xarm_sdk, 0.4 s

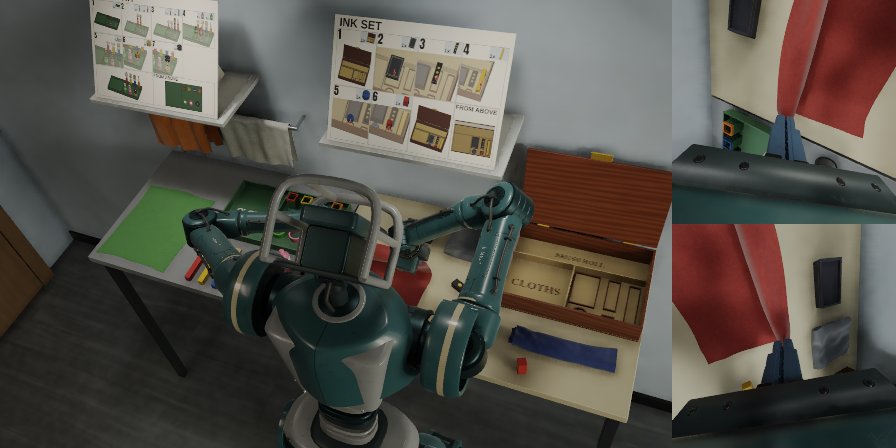R 435 4 97, 42 0 -91, 91 -1 42, 2. L 430 207 104, 42 0 -91, -91 0 -42, 1. Base. Camera -568 -419 1512, 56 36 -75, 39 -91 -15
right.set_servo_cartesian([434.5, 3.9, 97.5, 155.5, -0.4, 89.8])
right.set_gripper_position(18)
left.set_servo_cartesian([430.0, 207.0, 104.3, -155.3, -0.2, -90.1])
left.set_gripper_position(9)
base.move(0.0, 0.0, 0.0)

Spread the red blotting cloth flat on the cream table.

right.set_servo_cartesian([399.1, 2.8, 90.1, 149.3, -0.5, 89.8])
right.set_gripper_position(32)
left.set_servo_cartesian([391.4, 207.0, 95.9, -149.4, -0.4, -90.1])
left.set_gripper_position(0)
base.move(0.1, 0.0, 0.0)
